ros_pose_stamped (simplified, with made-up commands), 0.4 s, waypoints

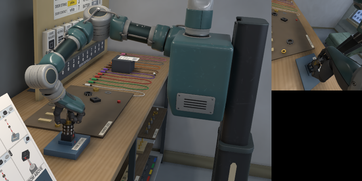R 432 15 89, 15 -16 -98, -76 -65 -1, 7, tips 17 30 106, 18 60 108, 7 44 67, -10 42 59, -21 41 54. Base. Camera 16 1088 605, 17 -93 -32, -98 -20 6
pose: {position: {x: 0.4321, y: 0.0146, z: 0.0888}, orientation: {x: 0.902, y: -0.417, z: 0.103, w: 0.040}}
gripper: {position: 0.0072}
thumb: {thumb_x: 0.0174, thumb_y: 0.0298, thumb_z: 0.1062}
index: {index_x: 0.0180, index_y: 0.0604, index_z: 0.1078}
middle: {middle_x: 0.0066, middle_y: 0.0435, middle_z: 0.0670}
ring: {ring_x: -0.0096, ring_y: 0.0421, ring_z: 0.0594}
little: {little_x: -0.0215, little_y: 0.0405, little_z: 0.0542}
base: {forward: 0.0000, left: 0.0000, turn_left: 0.000}

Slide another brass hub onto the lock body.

pose: {position: {x: 0.4319, y: 0.0146, z: 0.0894}, orientation: {x: 0.902, y: -0.417, z: 0.103, w: 0.041}}
gripper: {position: 0.0095}
thumb: {thumb_x: 0.0174, thumb_y: 0.0276, thumb_z: 0.1059}
index: {index_x: 0.0180, index_y: 0.0614, index_z: 0.1077}
middle: {middle_x: 0.0066, middle_y: 0.0435, middle_z: 0.0666}
ring: {ring_x: -0.0098, ring_y: 0.0416, ring_z: 0.0590}
little: {little_x: -0.0207, little_y: 0.0400, little_z: 0.0536}
base: {forward: -0.0001, left: -0.0001, turn_left: 0.000}
